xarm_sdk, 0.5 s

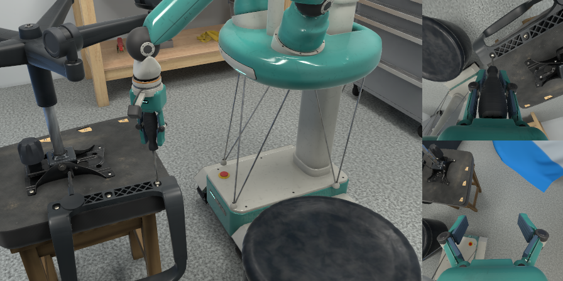R 457 -299 907, 65 12 -75, 19 -98 1, 96. L 586 341 738, 0 0 -100, 81 -59 0, 29. Camera 794 1208 1284, -32 -78 -53, -92 39 -1
right.set_servo_cartesian([457.5, -298.6, 907.0, 179.5, -41.3, 11.1])
right.set_gripper_position(850)
left.set_servo_cartesian([585.9, 340.6, 738.5, 179.9, 0.2, 54.0])
left.set_gripper_position(258)

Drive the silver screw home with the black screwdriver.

right.set_servo_cartesian([457.8, -298.5, 906.9, 179.5, -41.3, 11.1])
left.set_servo_cartesian([585.9, 340.2, 744.0, 179.9, -0.1, 14.9])
left.set_gripper_position(0)
